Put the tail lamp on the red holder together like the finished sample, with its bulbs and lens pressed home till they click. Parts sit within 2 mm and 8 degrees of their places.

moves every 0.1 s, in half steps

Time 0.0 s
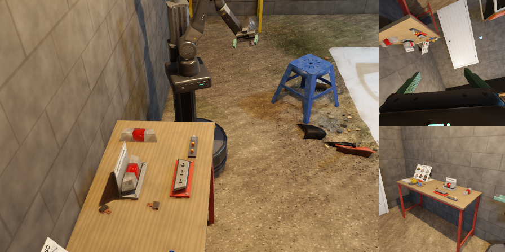C538 R563749747480507402595476479110e520673804

R498500499
B500501499
B502503498
B503506495
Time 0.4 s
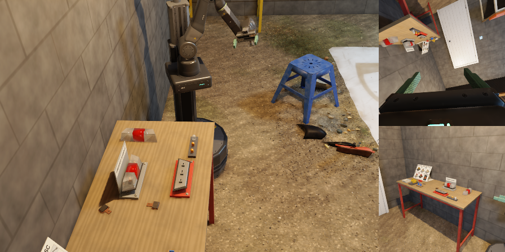C538 R564749746479507402595476478110e520674804

B505509492
B507513489
B508516487
R499500497 B510518485
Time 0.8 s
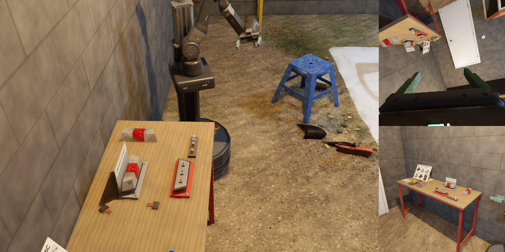C538 R568749742476507403594477475110e526673801

B511521482
B513524480
B515527477
B516530475
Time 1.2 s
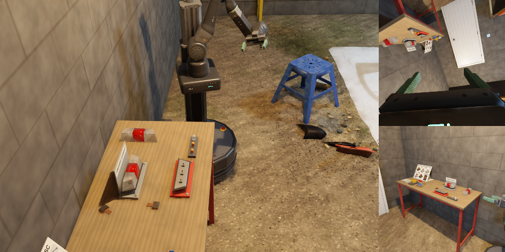C538 R575749733470507405592476469110e536673795

B518533473
B519535470
B521538468
B522540466
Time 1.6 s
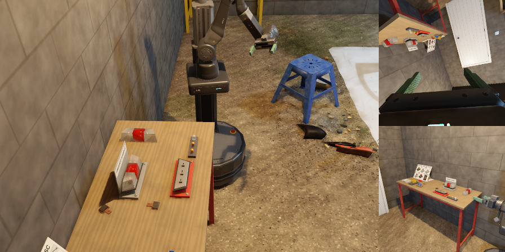C538 R584749719461507408589476461110e550673785

B524543464
B525545462
B527547460
B528549458
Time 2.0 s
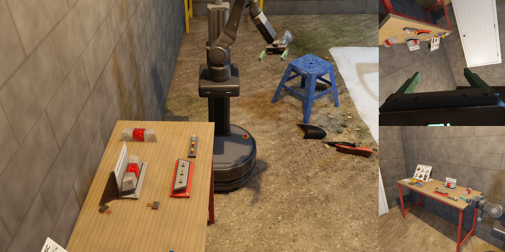C538 R594749701451507413584476451110e568673771

B529551456
B530553455
B531555454
B532557452
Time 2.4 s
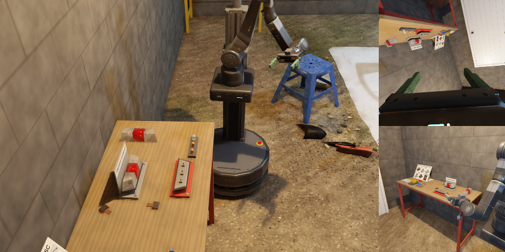C538 R603749678439507421576476439110e586673751

B533558450
B534559449
B535561448
B536562447
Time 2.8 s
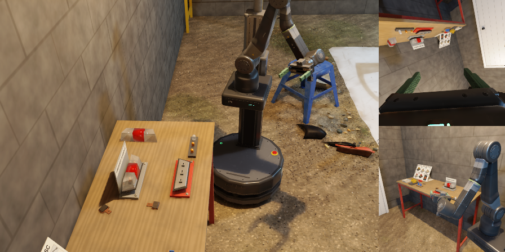C538 R608749651428507431566476428110e603673726

B537563446
B537564446
B537565445
B538565444
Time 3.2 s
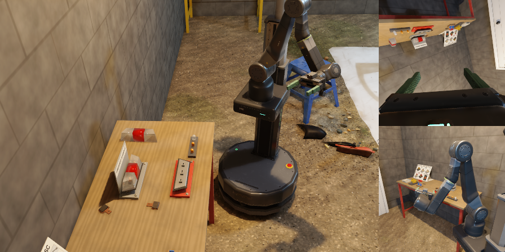C538 R610749621417507444553476419110e617673697

B538565443
B539566443
B539567443
B539567444
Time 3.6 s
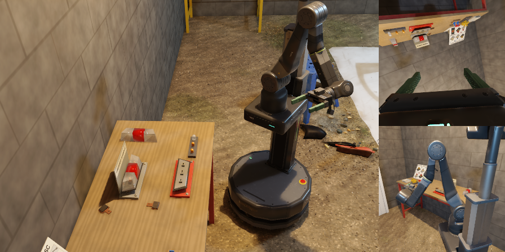C538 R606749591409507459538477411110e626673664

B538566443
B538566443
B538566443
B538566444
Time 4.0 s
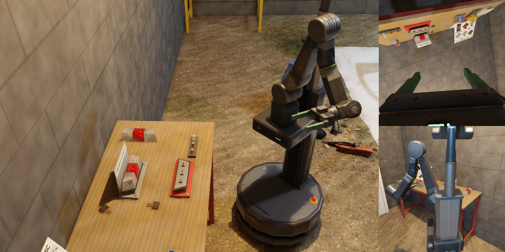C538 R598749562403507475522476405110e630673630

B538565444
B538564445
B537563446
B536563447
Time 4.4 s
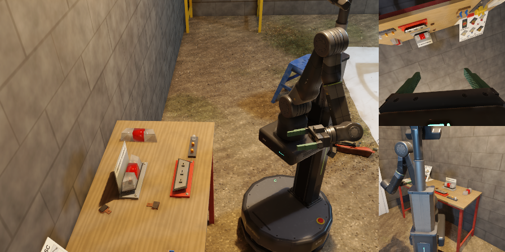C538 R584749535401507492506476403110e627673597

B535562447
B535560448
B534559450
B533558451
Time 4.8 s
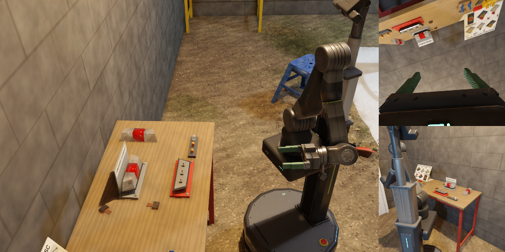C538 R568749513401507507491476403110e620673567

B532556452
B531554454
B530552456
B529551457
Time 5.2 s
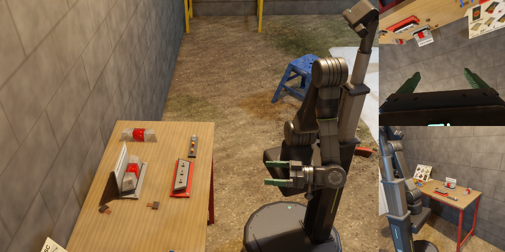C538 R551749495402507521478476405110e610673541

B527549458
B526546460
B525544463
B523542465
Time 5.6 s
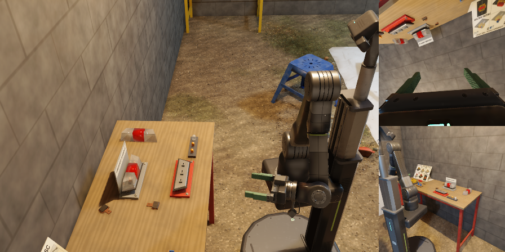C538 R535749482406507532467476409110e598673520

B522540466
B520537468
B519534471
B517532474
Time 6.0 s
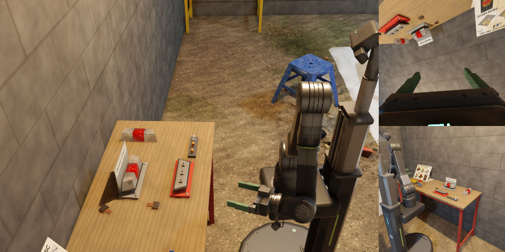C538 R521749473409507541459476412110e587673505

B516529476
B514526478
B513523480
B511521482
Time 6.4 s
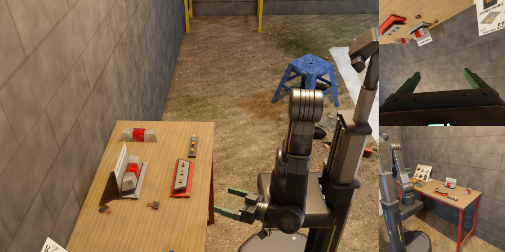C538 R511749467412507547453476415110e579673494

B509518485
B507514488
B506511491
B505509493
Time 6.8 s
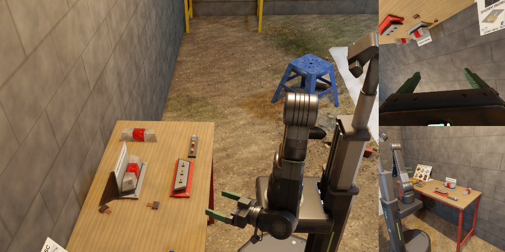C538 R505749465414507550450476417110e574673489

B503506495
hold
hold
hold
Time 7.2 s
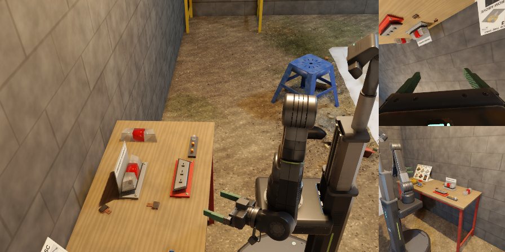C538 R504749465414507550450476417110e572673488

hold
hold
R499502502
R499512502e500512500
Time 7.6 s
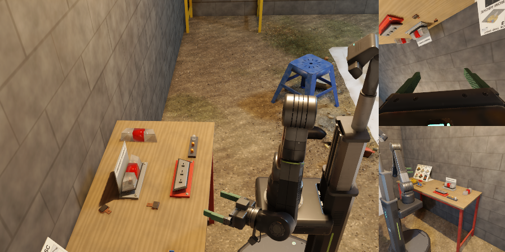C538 R504749464414507550450476417110e572674487

R499528502e499528502
R499540502e500540500
R501550504e498544493
R501550504e498544493
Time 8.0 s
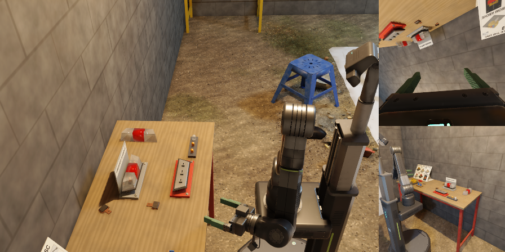C538 R504759465414507550450476417110e572681486

R499542502e501542498
R499540502e500542500
R499538502e499540502
R499538502e499540502
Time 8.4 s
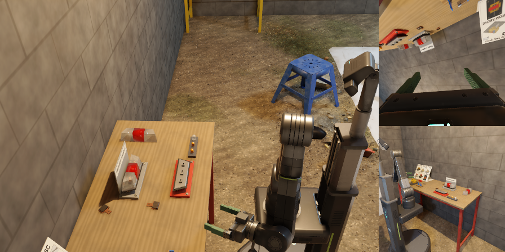C538 R504768464414507550450476417110e572690486

R499540502e500540500
R501542503e500542500
R501534503e502540507
R499520504e503530511
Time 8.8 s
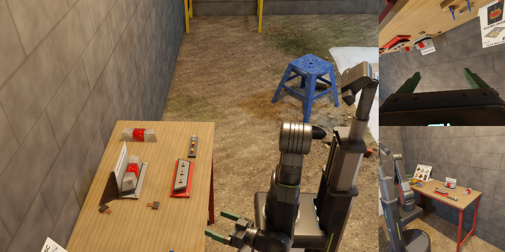C538 R504776464414507550450477417110e572699487

hold
R499500502
hold
hold
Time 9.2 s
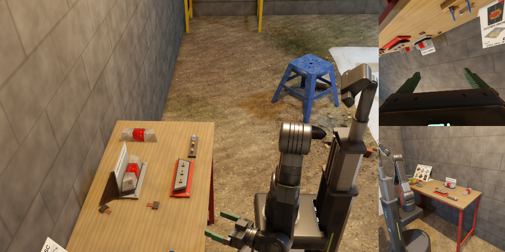C538 R504776464414507550450477417110e572701488

hold
R500502515494504500460
R497504530487510500460
R494508553479518500460
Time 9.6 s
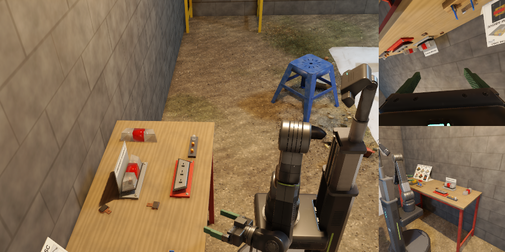C538 R504777469416510554446471421110e572700489

R492510571471526499500
R489514595460534502500
R487516613452542506460
R488518624446550510463
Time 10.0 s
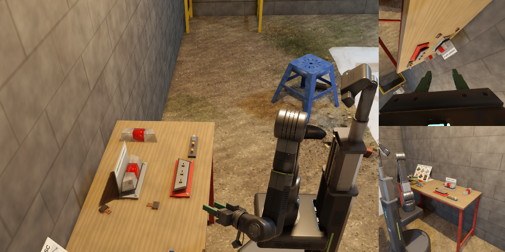C538 R501780490433528569429449451041e571697500

R489520627445554516500
R489520627445556520500
R488520624447558521500
R489520620450558524500
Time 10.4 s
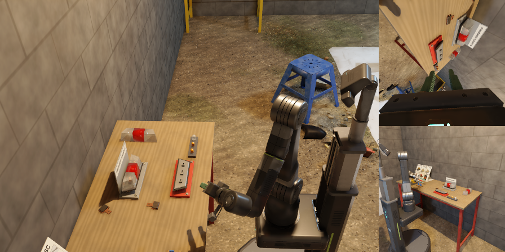C538 R499785517459550576430429508034e573694515

R488520616453560529500
R489518614456560532500
R486518611458560533500
R486518611461562536500
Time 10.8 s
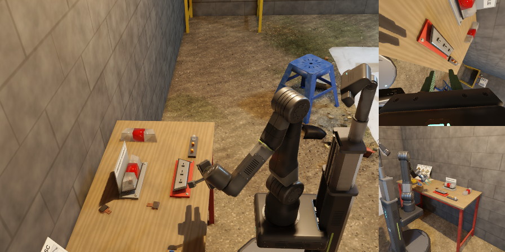C538 R496789541479567571463427557034e575693523

R484518608465562537500
R483518606467562538500
R484518604468564540500
R482518603472564541500
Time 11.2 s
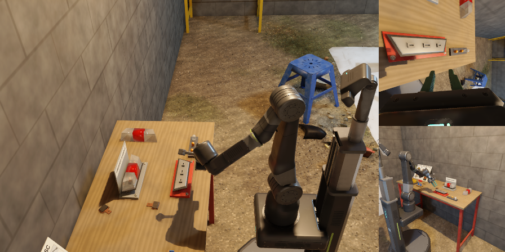C538 R492793564489579560516442580034e573693525

R482518603474564542500
R482520603476564543500
R480520603478564541500
R479522600480564542500
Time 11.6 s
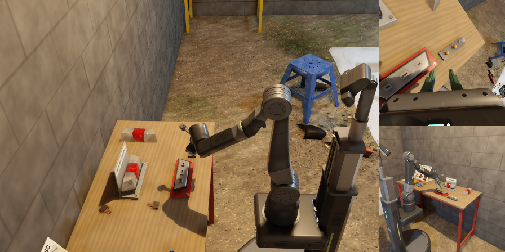C538 R488798586490586550567469567034e565694529

R480524595485562541500
R484526583488554536500
R484526569490546532500
R489526549493534523500
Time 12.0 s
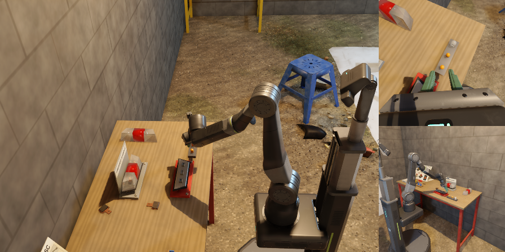C538 R485803603486588546592495538034e556697536

R493524529498520514500
R498520512499510508500
R499512504
R500504500
